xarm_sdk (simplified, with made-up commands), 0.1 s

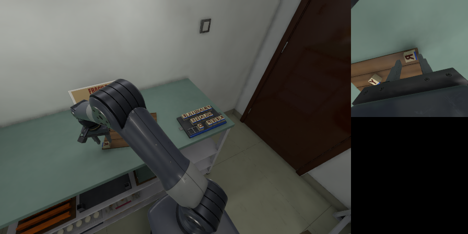R 539 273 911, 0 0 -100, 27 96 0, 46. Base. Head -26 47. Camera 13 119 1522, 61 -31 -73, -45 -90 0
arm.set_servo_cartesian([539.0, 273.4, 911.1, 180.0, 0.1, 164.1])
arm.set_gripper_position(356)
base.move(0.0, 0.0, 0.0)
head.move(-26.4, 46.7)

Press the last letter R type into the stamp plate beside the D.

arm.set_servo_cartesian([539.3, 275.6, 906.2, 180.0, 0.1, 164.1])
head.move(-26.3, 46.7)
